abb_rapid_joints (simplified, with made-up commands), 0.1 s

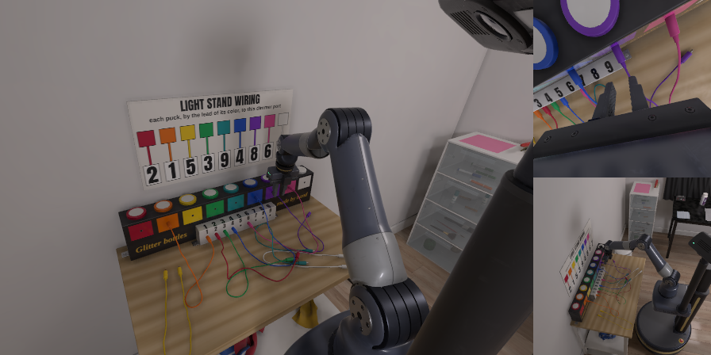R joints 16 49 63 2 56 -7, 640 -157 145, 20 -3 -98, -16 -99 -1, 23. Torso joints 445. Base. Camera -84 386 712, 73 -49 -49, -53 -85 5
MoveAbsJ [15.8,49.4,63.1,2.0,56.0,-7.3], v10, fine, tool0;
g_MoveTo 23.1;
Set_torso [445.2];
Set_base [0.0,0.0,0.0];

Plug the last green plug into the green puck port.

MoveAbsJ [13.9,44.7,74.2,-3.2,50.7,16.3], v500, fine, tool0;
g_MoveTo 24.2;
